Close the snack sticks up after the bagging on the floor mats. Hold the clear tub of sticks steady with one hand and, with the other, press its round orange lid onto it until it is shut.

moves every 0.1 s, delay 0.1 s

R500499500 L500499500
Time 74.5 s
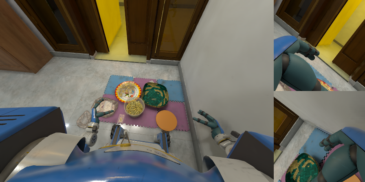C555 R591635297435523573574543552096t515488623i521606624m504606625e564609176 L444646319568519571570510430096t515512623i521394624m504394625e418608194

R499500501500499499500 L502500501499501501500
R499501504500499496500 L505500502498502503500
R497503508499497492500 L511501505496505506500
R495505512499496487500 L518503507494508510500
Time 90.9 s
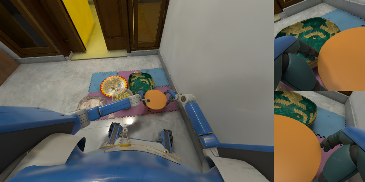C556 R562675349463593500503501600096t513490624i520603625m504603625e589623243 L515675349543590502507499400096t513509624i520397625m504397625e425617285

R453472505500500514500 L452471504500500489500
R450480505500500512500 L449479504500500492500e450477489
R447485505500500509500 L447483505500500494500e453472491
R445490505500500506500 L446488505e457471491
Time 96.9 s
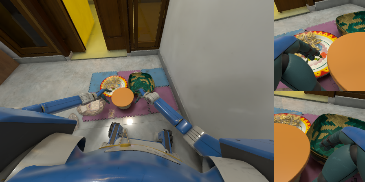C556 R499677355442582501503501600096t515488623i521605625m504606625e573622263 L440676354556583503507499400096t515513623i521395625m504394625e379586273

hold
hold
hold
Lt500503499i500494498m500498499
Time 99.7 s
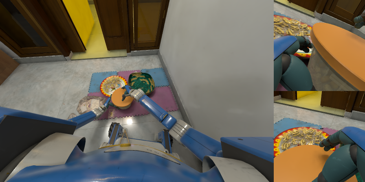C556 R469668356443582502493493599096t515488623i521605625m504606625e556621270 L457695353588541525527500404096t515532610i521374611m504374612e403615267

R499504500 L505499501
L503498501
hold
hold
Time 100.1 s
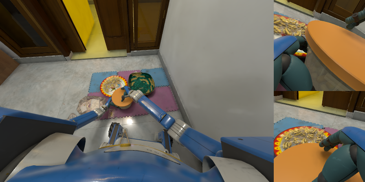C556 R469670356443582502492492599096t515488623i521605625m504606625e554621270 L459695353588541525527500404096t515533609i521374611m504374612e405616267

Lt501500500i500505504m500504504
R500499500 Lt501499501
R500500500 Lt501496503i500503501m500501500
R500501500 Lt501493505i500503501m500501499
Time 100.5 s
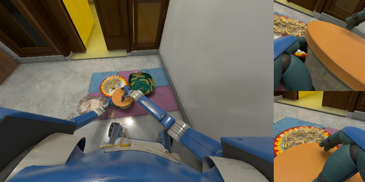C556 R469671356443582502492492599096t515488623i521605625m504606625e554621270 L459695353588541525527500404096t515533609i521378614m504377615e405616267

Lm500501500
R500501499 Lt500495504m500501501
R500501499
R501503499
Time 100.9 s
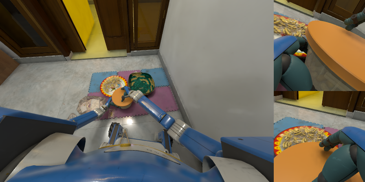C556 R468671356443582502492492599096t515488623i521605625m504606625e554621270 L459695353588541525527500404096t515528614i521380614m505378614e405616267

R502504500 Lt500498501i500501501m500501500
R503507499
R503511498 Lt501498501m500501501
R504515498m499501500 Lt501497501i500501501m500501501
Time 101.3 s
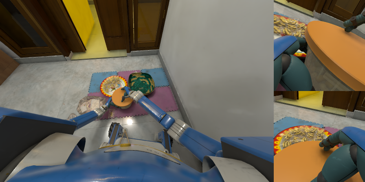C556 R469672357442581502492492599096t518487623i521605625m505606625e554621271 L459695353588541525527500404096t514527614i521381615m505378615e405616268

R505518497t496502500 Lt501497502i500502501m500502501
R505521496t494502501m497501501 Lt501496502m500502501
R504521496t492503501m496502501 Lt501496502i500503501m500502501
Rt490503501m496502501
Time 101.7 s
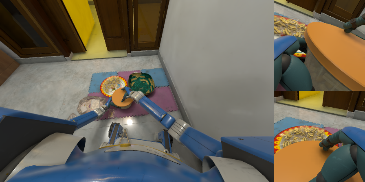C556 R469674360441581502491491599096t521486623i521605625m507605625e555621275 L458695356588541526528500404096t514526615i521382616m505380616e405617270

Rt489503501
Rt487504501m495503501 Li500502502
Rt486504500
Rt485504500m494503501 Lm500500501
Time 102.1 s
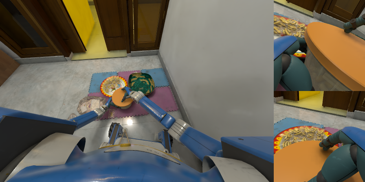C556 R469674360441581502491491599096t521487623i521605625m508605625e555621275 L458695357588541526528500404096t514525615i521382616m505381616e405617271

R503518496t484504500m493503501 Li500502501
R503513496t483504500 Lt501502499i501497498m500496498
R503504496t483505500m492503500 L499500500t502507495i501491493m500491493
R504490497t483504499m492503500 L493500498t501511491i501490491m500489491
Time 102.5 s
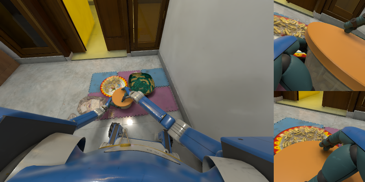C556 R469673357441581502492491599096t518488623i521605625m506607626e554621271 L459695354588541525527500404096t514526615i521381615m505379616e404616268

R506475497e512501499 L484498495i500491492
R506461497m499499500 L472494491i500495496
R507456495t506497501m504498500 L464488490500501502500
R511460493t511496501m505497500 L461482489499502505500
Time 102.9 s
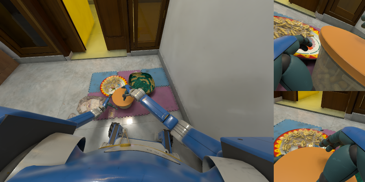C556 R471662355443582502492492599096t502492622i521605625m499609626e558621270 L452693351588541525527500404096t515536606i521370607m504370608e401614266

R515466491t511497501e524497502 L463476490498504509500
R518473491m502499500e529494504 L466468491498505512500
R517479491t503499500e526495502 L472463493498505513500
R513487492 L480459495498505513500
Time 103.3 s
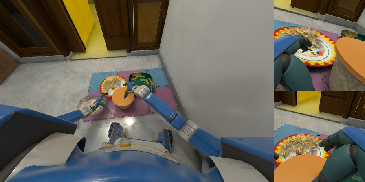C556 R477650352443582502492492599096t514488623i521605625m504606626e567620269 L437684347583553519522501403096t515536606i521370607m504369608e387603262

R508493495 L486461496498505511500
R504497498 L492470497498504508500
L497481499499502504500
L499491500
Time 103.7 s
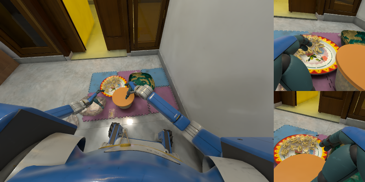C556 R480648350443582502492492599096t515488623i521605625m504606626e571620269 L432672345576564513517501401096t515536606i521370607m504369608e376588260

L500496499
hold
hold
hold
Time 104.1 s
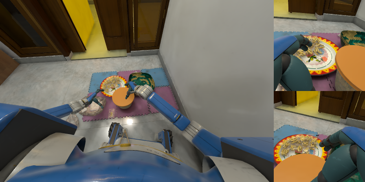C556 R480648350443582502492492599096t515488623i521605625m504606626e571620269 L432671345575564513517501401096t515536606i521370607m504369608e375586259

hold
hold
hold
hold
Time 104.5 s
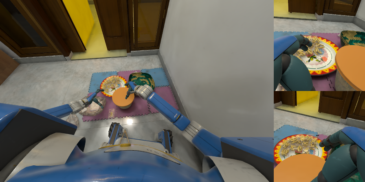C556 R480648350443582502492492599096t515488623i521605625m504606626e571620269 L432671345576564513517501401096t515536606i521370607m504369608e375586259

hold
hold
hold
hold
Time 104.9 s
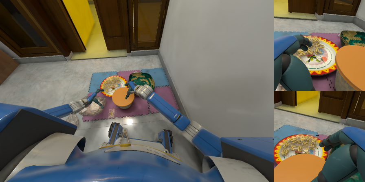C556 R480648350443582502492492599096t515488623i521605625m504606626e571620269 L432671345576564513517501401096t515536606i521370607m504369608e375586259

hold
L500498500
hold
hold
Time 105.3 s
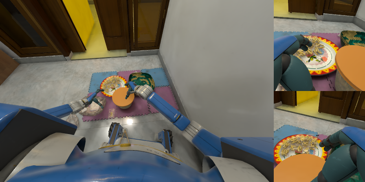C556 R480648350443582502492492599096t515488623i521605625m504606626e571620269 L432671345576564513517501401096t515536606i521370607m504369608e375586259

hold
